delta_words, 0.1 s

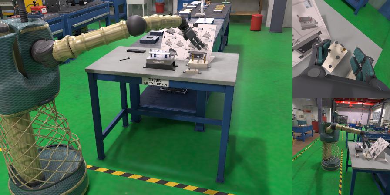R 364 542 2009, 63 77 8, 14 -1 -99, 70. Base. Camera 706, -1 42 91, 100 3 0

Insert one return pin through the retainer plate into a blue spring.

R right 4 down 9 ccw 1 B500500500
